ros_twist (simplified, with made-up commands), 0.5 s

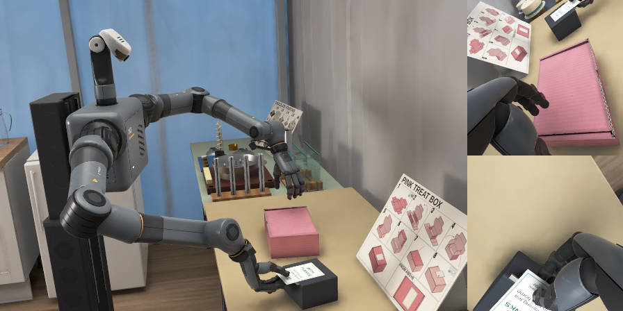R 566 -297 856, 88 37 -30, -28 -12 -95, 7, tips 17 34 124, 24 57 125, 6 59 125, -14 60 121. L 590 197 925, -4 8 -100, -53 84 9, 78, tips 16 1 124, 28 -94 125, 6 -94 125, -17 -94 121. Base. Camera 552 -1528 1562, -8 96 -28, 100 6 -6

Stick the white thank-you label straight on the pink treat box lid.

right_twist: {linear: {x: 0.000, y: 0.000, z: 0.000}, angular: {x: 0.00, y: 0.00, z: 0.00}}
right_gripper: {position: 0.000}
right_thumb: {thumb_x: 0.001, thumb_y: 0.010, thumb_z: -0.003}
right_index: {index_x: 0.000, index_y: -0.009, index_z: -0.003}
right_middle: {middle_x: 0.000, middle_y: -0.006, middle_z: -0.002}
right_ring: {ring_x: 0.003, ring_y: -0.018, ring_z: 0.000}
left_twist: {linear: {x: 0.000, y: 0.000, z: 0.000}, angular: {x: 0.00, y: 0.00, z: 0.00}}
left_gripper: {position: 0.079}
left_thumb: {thumb_x: 0.000, thumb_y: 0.000, thumb_z: 0.000}
left_index: {index_x: 0.000, index_y: 0.000, index_z: 0.000}
left_middle: {middle_x: 0.000, middle_y: 0.000, middle_z: 0.000}
left_ring: {ring_x: 0.000, ring_y: 0.000, ring_z: 0.000}
cmd_vel: {linear: {x: 0.000, y: 0.000}, angular: {z: 0.000}}
